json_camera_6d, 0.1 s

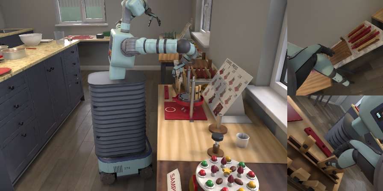R 248 -132 1658, 3 92 38, -100 4 -3, 5, tips 13 30 104, 18 48 105, 3 47 106. L 96 -636 2036, 2 92 39, -98 9 -18, 81, tips 13 10 103, 18 -89 104, 3 -90 105. Base. Camera 629, -2 -92 -39
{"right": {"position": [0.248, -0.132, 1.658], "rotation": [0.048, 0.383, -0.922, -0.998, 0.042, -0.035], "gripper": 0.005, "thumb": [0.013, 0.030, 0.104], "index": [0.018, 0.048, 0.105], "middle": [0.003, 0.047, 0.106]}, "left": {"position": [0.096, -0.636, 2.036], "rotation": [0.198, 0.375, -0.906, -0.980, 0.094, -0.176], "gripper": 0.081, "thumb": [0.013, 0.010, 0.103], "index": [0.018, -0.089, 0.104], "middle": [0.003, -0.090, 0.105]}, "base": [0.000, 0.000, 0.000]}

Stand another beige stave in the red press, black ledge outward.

{"right": {"position": [0.252, -0.162, 1.638], "rotation": [0.049, 0.383, -0.922, -0.999, 0.042, -0.035], "gripper": 0.000, "thumb": [0.014, 0.045, 0.099], "index": [0.017, 0.040, 0.102], "middle": [0.004, 0.041, 0.103]}, "left": {"position": [0.095, -0.636, 2.036], "rotation": [0.198, 0.375, -0.906, -0.980, 0.094, -0.176], "gripper": 0.081, "thumb": [0.013, 0.010, 0.103], "index": [0.018, -0.089, 0.104], "middle": [0.003, -0.090, 0.105]}, "base": [0.000, 0.000, 0.000]}
